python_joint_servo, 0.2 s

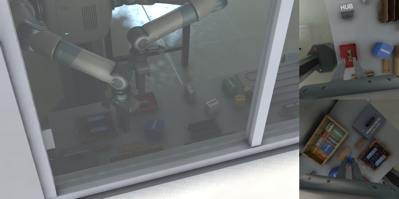R joints 112 0 -120 69 -57 73 117, 677 50 96, 0 0 -100, -86 -51 0, 17. L joints 112 39 -108 123 103 -78 -10, 495 165 96, 0 0 -100, 100 0 0, 30. Torso joints 597. Base. Camera 1875 -185 1446, -68 19 -70, 28 96 -1
right.servo_j([1.961, -0.001, -2.099, 1.197, -0.996, 1.270, 2.037])
right.gripper.move(0.017)
left.servo_j([1.962, 0.680, -1.877, 2.146, 1.792, -1.364, -0.172])
left.gripper.move(0.030)
torso.move(0.597)
base.move(0.000, 0.000, 0.000)

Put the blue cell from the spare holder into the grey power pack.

right.servo_j([1.954, 0.094, -2.019, 1.366, -1.100, 1.280, 1.530])
right.gripper.move(0.000)
left.servo_j([1.972, 0.681, -1.869, 2.142, 1.809, -1.376, -0.178])
